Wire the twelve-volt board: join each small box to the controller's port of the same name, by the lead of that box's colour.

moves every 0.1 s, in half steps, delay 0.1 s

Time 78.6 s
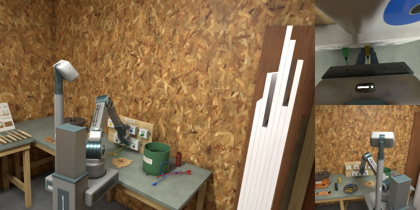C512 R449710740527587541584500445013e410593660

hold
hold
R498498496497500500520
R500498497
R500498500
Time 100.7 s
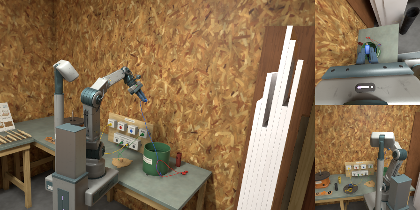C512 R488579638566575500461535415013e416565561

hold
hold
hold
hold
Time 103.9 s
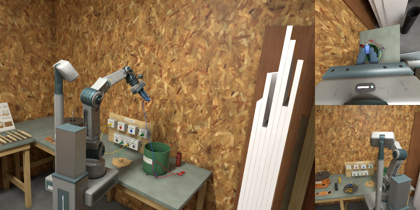C512 R496576634568573501457542420013e416565561

R579450457531530488500
R577446460534530488500
R571446461537532487500
R569442461537532487500
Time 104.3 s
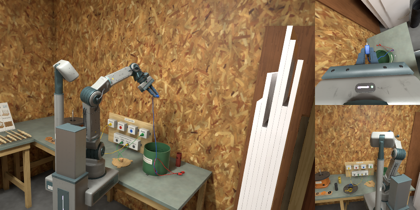C512 R509567627573568502447558438013e415565564

R567438463535532486500
R567434463535532486500
R566432464534532488500
R562432466530526490500
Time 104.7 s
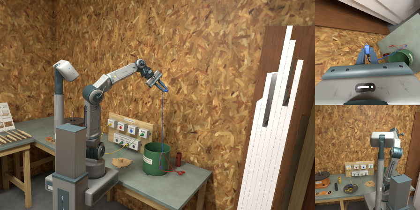C512 R523555619579561502442575468013e417563571

R554434470523520492500
R541446475516516492500
R529458484509510494500
R515478494505504496500
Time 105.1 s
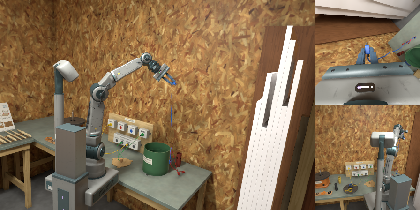C512 R535541613583556499444582492013e422562588

hold
hold
hold
R500500500
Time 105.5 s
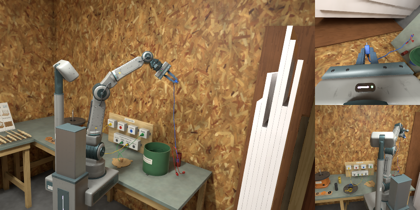C512 R536539612583555499445583494013e422562589

hold
hold
hold
hold
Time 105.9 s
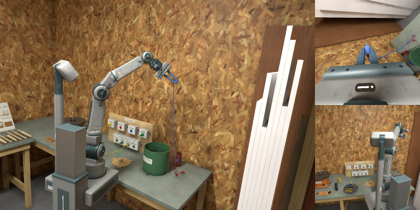C512 R536539612583556499445583494013e422562589

hold
hold
hold
hold
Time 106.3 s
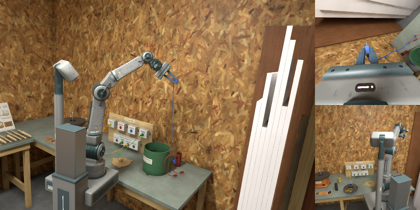C512 R536539612583556499444583494013e422562589

hold
hold
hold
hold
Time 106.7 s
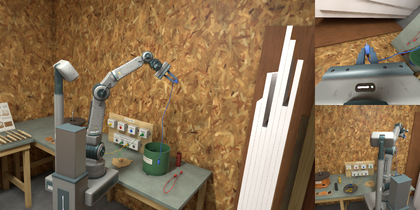C512 R536539612583556499444583494013e422562589

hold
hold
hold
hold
